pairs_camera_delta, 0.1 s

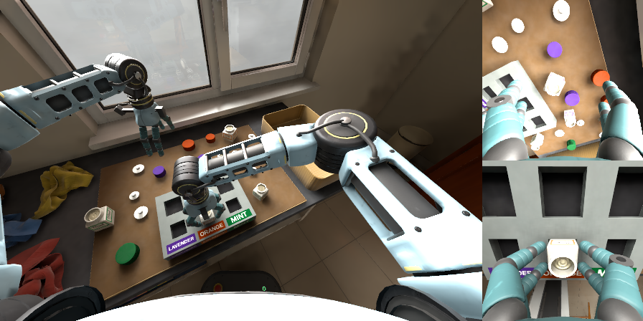R -111 174 519, 0 63 78, 90 -34 27, 47, tips 19 -32 130, 19 32 131, -19 32 131, -19 -32 131. L -277 -77 561, 0 63 78, 0 -78 63, 112, tips 19 66 131, 19 -66 131, -19 -66 131, -19 66 131. Base. Head 0 51. Camera 581, 0 -63 -78

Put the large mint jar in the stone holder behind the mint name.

R: position x=+0 y=+0 z=+0 grip=+6 thumb thumb_x=+0 thumb_y=-3 thumb_z=+1 index index_x=+0 index_y=+2 index_z=+0 middle middle_x=+0 middle_y=+4 middle_z=+0 ring ring_x=+0 ring_y=-4 ring_z=+0 | L: position x=+0 y=+0 z=+0 rotation rx=+0.0 ry=-0.1 rz=+0.0 | base forward=+0 left=+0 turn_left=+0.0
